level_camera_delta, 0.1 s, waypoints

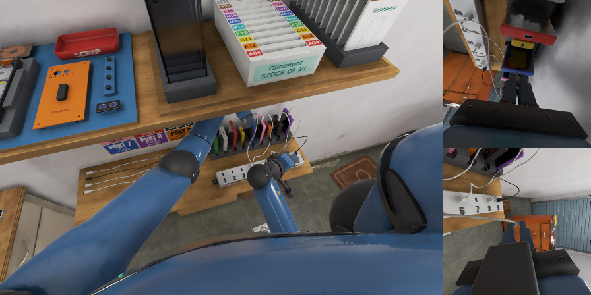R 266 645 337, 69 51 52, 46 -86 22, 15. L 121 640 532, 48 87 14, -28 0 96, 11. Base. Camera 839, 0 86 52, 100 0 0

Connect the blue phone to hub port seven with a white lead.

R500500501499500500485 L500512500501500500489 B500500500
